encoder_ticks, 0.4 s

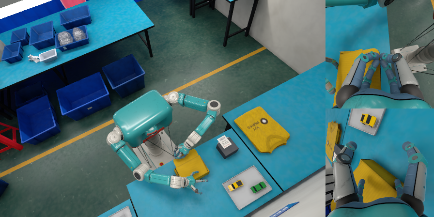R joints 72 8 -18 62 53 -77 163, 638 42 105, 31 64 -70, -41 -58 -71, 122, tips 0 -68 123, 68 0 123, 0 67 123, -68 0 123. L joints 86 54 -63 111 -67 55 -78, 419 21 158, -6 -70 -71, -83 -36 42, 6, tips 0 10 123, 10 0 123, 0 -9 123, -10 0 123. Torso joints 318. Base. Camera 819 -186 1522, -49 22 -84, 57 81 -12
2871,2137,1842,2755,2655,1167,3901,122,0,-68,123,68,0,123,0,67,123,-68,0,123,3032,2667,1335,3306,1290,2673,1166,6,0,10,123,10,0,123,0,-9,123,-10,0,123,318,0,0,2048

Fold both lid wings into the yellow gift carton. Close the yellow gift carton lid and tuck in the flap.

2870,2137,1842,2758,2654,1165,3904,122,0,-67,123,68,0,123,0,68,123,-68,0,123,2970,2676,1334,3373,1195,2636,985,9,0,10,123,11,0,123,0,-11,124,-11,0,123,317,0,0,2048
